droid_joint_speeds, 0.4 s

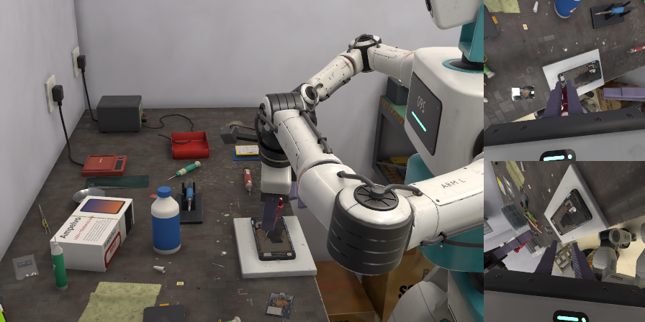R joints 82 73 -98 128 -60 38 71, 351 -92 91, 5 80 -60, -59 -46 -66, 34. L joints 89 37 -82 113 94 -78 -104, 415 46 114, 6 -33 -94, -1 -95 33, 11. Torso joints 276. Base. Camera 432 973 646, 3 -91 -41, -100 -4 1

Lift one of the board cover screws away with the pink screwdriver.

[1.01, -1.02, -0.56, -0.07, -0.67, 0.49, 2.23, 0.73, -0.16, 0.65, 0.16, 0.30, 0.16, 0.21, -0.86, 1.00, -0.003, 0.000, 0.000, 0.000]
